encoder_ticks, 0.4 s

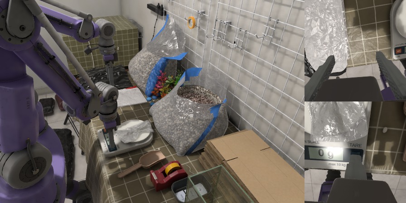R joints -28 5 147 -4 83 34, 222 -33 51, 0 0 -100, -9 -100 0, 0. L joints 9 -8 111 1 82 -18, 317 231 189, 0 1 -100, -16 -99 -1, 80. Torso joints 287. Camera 73 -692 704, 37 74 -56, 89 -45 0
1724,2106,3721,2006,2996,2434,0,2148,1952,3313,2056,2985,1841,80,287

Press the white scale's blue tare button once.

1726,2142,3760,2006,2996,2432,0,2148,1955,3313,2056,2985,1841,80,287
